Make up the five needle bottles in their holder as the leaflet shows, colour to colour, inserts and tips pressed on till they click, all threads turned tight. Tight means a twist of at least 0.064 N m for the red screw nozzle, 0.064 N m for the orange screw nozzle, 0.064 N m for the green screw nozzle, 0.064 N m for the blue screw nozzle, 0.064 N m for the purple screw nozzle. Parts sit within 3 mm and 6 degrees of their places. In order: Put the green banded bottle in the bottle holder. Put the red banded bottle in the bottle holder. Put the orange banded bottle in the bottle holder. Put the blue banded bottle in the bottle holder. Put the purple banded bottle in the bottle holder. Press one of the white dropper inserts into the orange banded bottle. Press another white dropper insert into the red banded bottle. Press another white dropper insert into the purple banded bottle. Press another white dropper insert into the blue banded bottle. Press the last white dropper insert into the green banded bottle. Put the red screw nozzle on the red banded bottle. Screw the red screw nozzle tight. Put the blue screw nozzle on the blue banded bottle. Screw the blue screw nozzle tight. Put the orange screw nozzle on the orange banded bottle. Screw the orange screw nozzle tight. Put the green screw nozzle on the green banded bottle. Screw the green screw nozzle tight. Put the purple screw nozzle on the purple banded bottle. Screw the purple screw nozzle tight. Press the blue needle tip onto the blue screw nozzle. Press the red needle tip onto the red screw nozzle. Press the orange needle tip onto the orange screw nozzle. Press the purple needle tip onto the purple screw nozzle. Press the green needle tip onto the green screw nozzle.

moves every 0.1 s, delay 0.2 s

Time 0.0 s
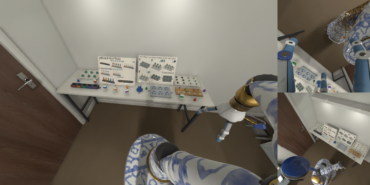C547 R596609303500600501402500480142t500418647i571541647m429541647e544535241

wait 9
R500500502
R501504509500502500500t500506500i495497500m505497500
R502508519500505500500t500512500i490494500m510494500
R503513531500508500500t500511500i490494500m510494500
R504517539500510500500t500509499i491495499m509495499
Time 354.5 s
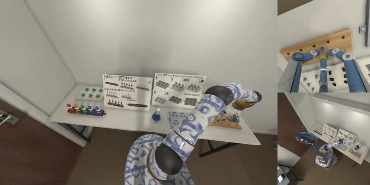C547 R661660338500600500442500582022t500481646i516509646m483509646e586575318

R505511501
R503516501
R501518499
R500515499
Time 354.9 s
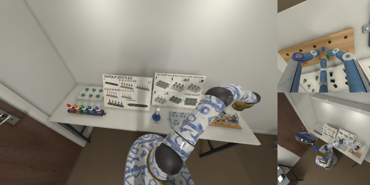C547 R662663338499600500442500582022t500481646i516509646m483509646e588577318

R500511499
R500506500
hold
hold
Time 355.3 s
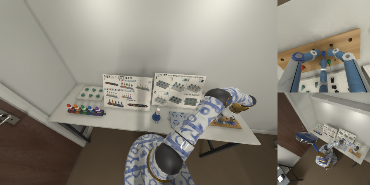C547 R662669338500600500442500582022t500481646i516509646m483509646e589580319

Rt500502500i499499500m502500500
Rt500505500i497498500m504499500
hold
Rt500505500i497498500m503498500
Rt500505500i497498500m503498500
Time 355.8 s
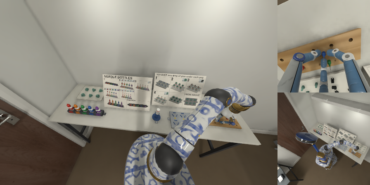C547 R662669338500600500442500582017t500484646i515508646m486509646e589580319

Rt500505500i497498500m503498500
Rt500505500i496498500m503498500
Rt500505500i496498500m504498500
Rt500499500i500501500m501499500
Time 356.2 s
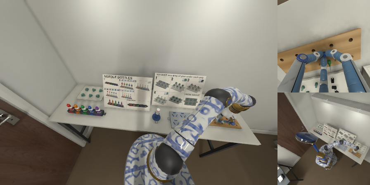C547 R662669338500600500442500582008t500490647i512506646m489507646e589580319

Rt500503498i496498498m504498498
Rt500505497i493496496m507496496
Rm506496496
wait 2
R500496499m504498498
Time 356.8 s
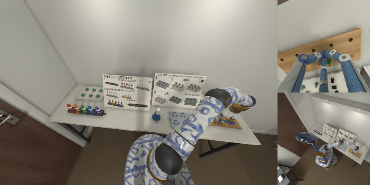C547 R662669338500600500442500582003t500492646i510505646m491505645e589580319

R499492497t500504498
R499489491500498500500t500505498i494496497m505498498
R499489486500496500500i494496496m506498497
R499491485500495500500t500504498
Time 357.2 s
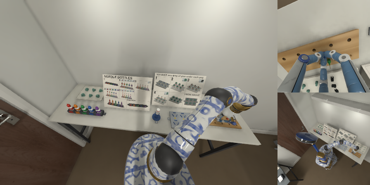C547 R662667337500600500442500581001t500493646i509505646m492504645e589579318

R498494487500496500500
R499497492
hold
Ri494497497
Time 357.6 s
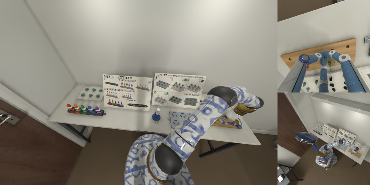C547 R661664331500600500437500578001t500494646i508504645m492505645e588574316

hold
hold
hold
R499500500
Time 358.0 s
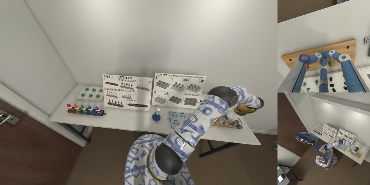C547 R661664330500600500437500578001t500494645i509504645m492505645e588573315

hold
hold
hold
B502505500
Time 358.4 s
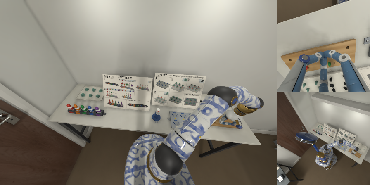C547 R661664330500600500437500578001t500494645i509504645m492505645e587573316

Ri493498496 B507516500
B513528500
B516534500
B514532500
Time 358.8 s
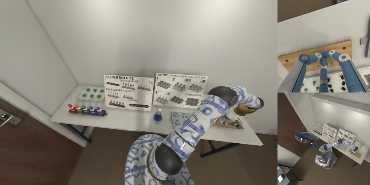C547 R661664330499600500437500578001t500494645i509504645m492505645e589573315

B510522500
hold
Rm507499497
hold
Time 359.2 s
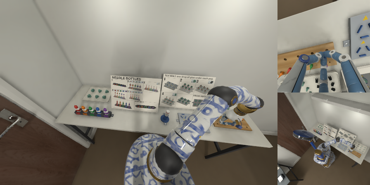C547 R662663330500600500437500578001t500494645i509504645m492505645e589573315

hold
Ri492498496
hold
hold
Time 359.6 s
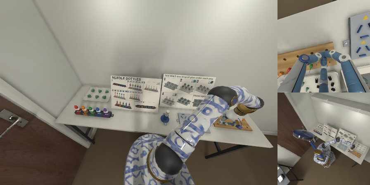C547 R661664330500600500437500578001t500494645i509504645m492505645e588573315

R490497500
R479494500
R467491501
R458489501
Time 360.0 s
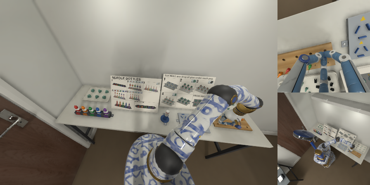C547 R658663330500600500437500578001t500495645i509505645m492505645e586572316

R451487501499499500500
R447486501
R446486501e460471495
R447486500
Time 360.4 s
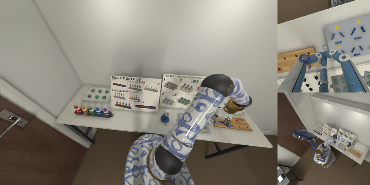C547 R636658331501600501436500577001t500495645i509505645m492505645e568554315

R447486501t500502499i491498496
R447486501499499501500
R447486500
R446486501
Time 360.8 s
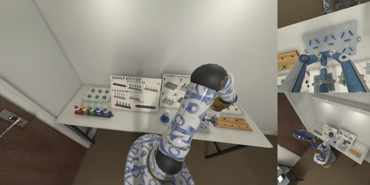C547 R612652331501600501436500577001t500494645i509505645m492505645e551542308

R446485501499500501500
R447485501
R447486500499499501500
R447487501
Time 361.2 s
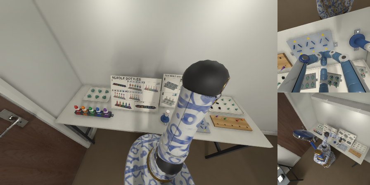C547 R591647332501600501436500577001t500494645i509505645m492505645e540535298

R446487502
R446488502499500500500
R446489503
R446491505
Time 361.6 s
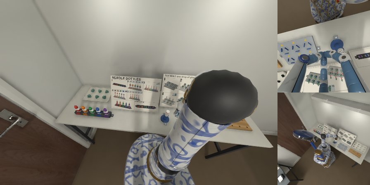C547 R567642333500600501435500576001t500494645i509505645m492505645e534530280

R446493506
R446495508499499501500
R446496509m508499497
R445497510
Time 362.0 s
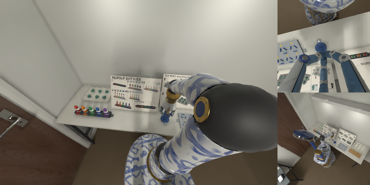C547 R543638335501600500435501576001t500494645i509505645m492505645e534529270

R445497509
R445497509m508498496
R446498510500499502500
R446499510
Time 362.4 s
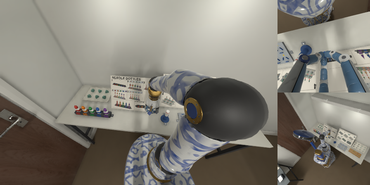C547 R519637339501600500434501575001t500494645i509505645m492505646e531529273

R445499510
R445499510i491497495
R445499510
R445500509500499501500
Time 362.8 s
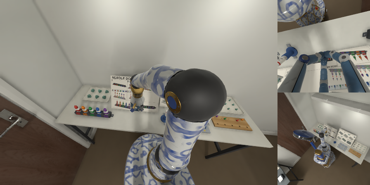C547 R495636344501600500433501575001t500494645i509505645m492505645e524530281

R445500509
R445500510t500501499
R445500510
R445501510
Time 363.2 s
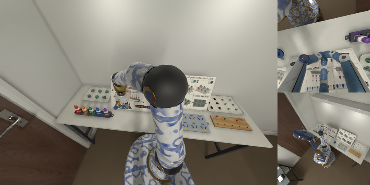C547 R471636348501600500433501574001t500494645i509505645m492505645e513534290

R445501510500499501500e467518516
R445500510
R445500510
R447502510
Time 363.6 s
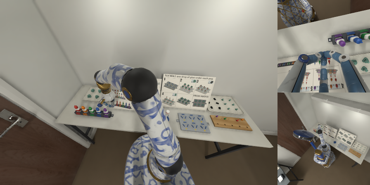C547 R444636353501600499432501573001t500494645i509505645m492505645e496543300

R451503509
R457504508
R468507506
R479508504i490498495
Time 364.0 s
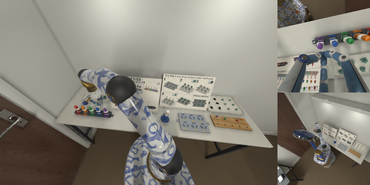C547 R425636356501600500432501573001t500494645i509505645m492505645e485552305

R490505502
R497502501500499501500
R500500500
hold
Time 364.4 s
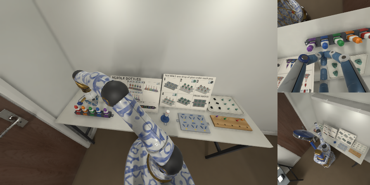C547 R417639358500600500432500573001t500494645i509505645m492505645e479560309

R500501500t500501500
R499505499
R499510499
R499512499
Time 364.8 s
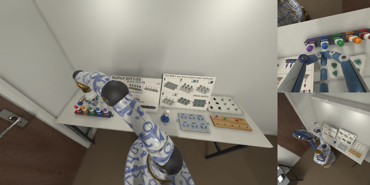C547 R417639358500600500432500573001t500494645i509505645m492505645e479560309

R499511500
R500510500i491497495
R500509500
Rm508499496
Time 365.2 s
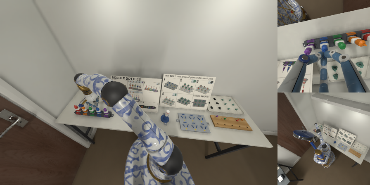C547 R417645358500600500431500573001t500494646i509505645m492505645e477561309

Ri492498496
R500502500
hold
R501502500
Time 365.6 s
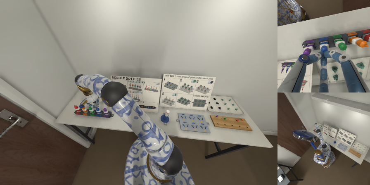C547 R416646358500600500431500573001t500494646i509505645m492505645e477562310

R501504500
R500506500t500502499
R500508500
R500509500
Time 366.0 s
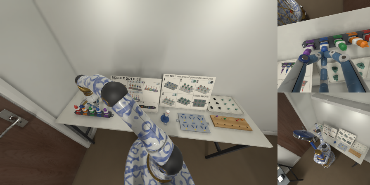C547 R416646358500600500431500573001t500494646i508505645m492505645e477562310

R500510500
R500510500
R501508500
hold
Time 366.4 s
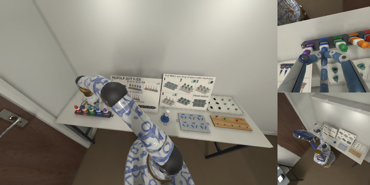C547 R416648358499600500431499573001t500494645i508505645m492506645e477562310

Rt500504498i494497498m505495498
Rt500503498i495497498m504496498
R500506500
R500501500
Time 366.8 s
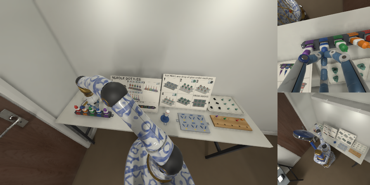C547 R416648358499600500431499573001t500494645i509505645m492505645e477562310

R500496500
R501493500
R501491500t500504499m507498497
R500494500t500505498i494498497m508497496
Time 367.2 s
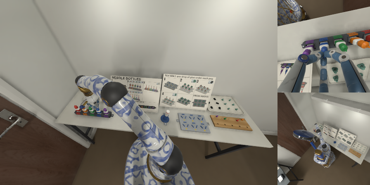C547 R417647357500600500431500573002t500493645i509504645m491505645e477562310

hold
Rt500504498i493498497
hold
hold
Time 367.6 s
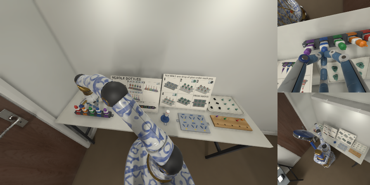C547 R417645358500600500431500573001t500494645i509504645m492505645e478561309

R500503500
R500505500m507498497
R500505500
R500504500t500503498i494498497m505499497
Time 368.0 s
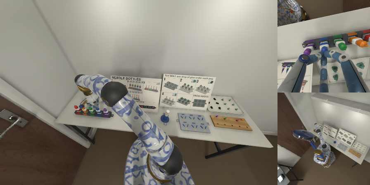C547 R416646358500600500431500573001t500494645i509504645m492505645e477562310

R500503500t500501500i498499499m502499499
Rt500499500i501500500m499500500
Rt500498500i501501500
Rt500498500i502501500m498501500
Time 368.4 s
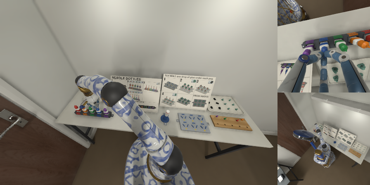C547 R416647358500600500431500573002t500494646i509504646m492505645e477562310

Rt500497500i502502500m498502500
Rt500492500i505504500m494504500
Rt500491501i507505501m492505501
Rt500492501i505504501m494503501
Ri502502501m497501501
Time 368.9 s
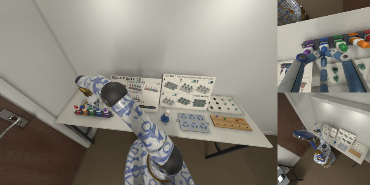C547 R416648358500600500431500573012t500488646i513507645m488507645e477562310

hold
Rt500499500
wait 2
R500492500
R500485500
R501479500500499500500
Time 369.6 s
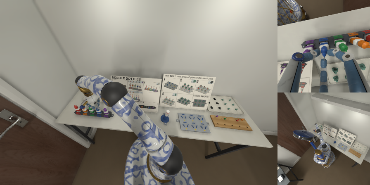C547 R416648358500600500431500573022t500481647i517510647m483509646e477562310

R501476500500497500500
R500478500500496500500
R500484500500495500500
R500492501
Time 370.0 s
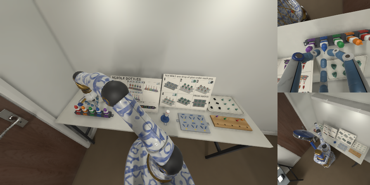C547 R417639357500600500430500571022t500481647i517510647m483509646e479560309

hold
hold
hold
hold
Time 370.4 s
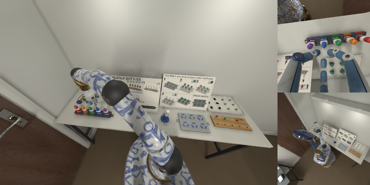C547 R417635358500600500427500568022t500481647i517510647m483509646e479559309

B498495500
B495485500
B492474500
B490465500
B487458499
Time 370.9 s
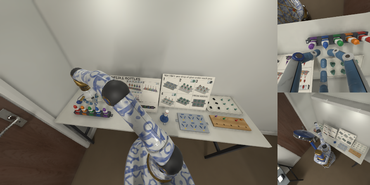C547 R417635358500600500427500568022t500481647i517510647m483509646e480559309

B485453499
B485451500
B485452500
B486455499
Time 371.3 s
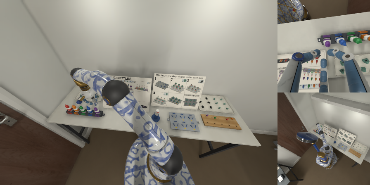C547 R417635358500600500427500568022t500481647i517510647m483509646e479559309

B488459500
B490467500
B493477500
B496487500
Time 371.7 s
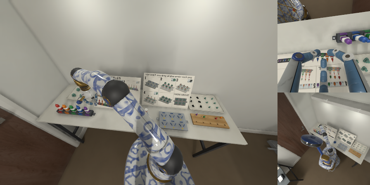C547 R416635358500600500427500568022t500481647i517510647m483509646e479559309

hold
hold
hold
hold
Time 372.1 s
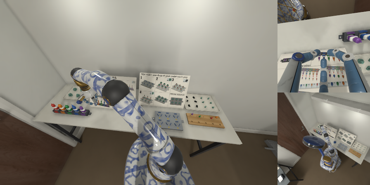C547 R416635358500600500427500568022t500481647i517510647m483509646e479559309

R510499499
R522498499
R535498499
R544499498
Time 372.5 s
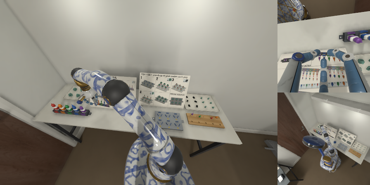C547 R418635357500600500427500568022t500481647i517510647m483509646e481558308

R551499497500499500500
R554499497
R555499498
R555500498
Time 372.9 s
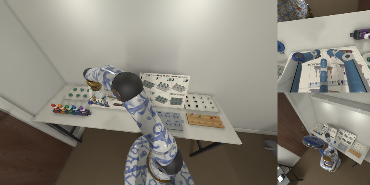C547 R437635357499600500426499568022t500481647i517510647m483509646e493546304

R555500498
R555500498500499499500
R555500498
R555500498
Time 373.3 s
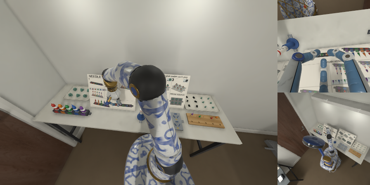C547 R462635355499600500426499568022t500481647i517510647m483509646e507538298

R555500498
R554500498
R555500498
R555501499500499499500
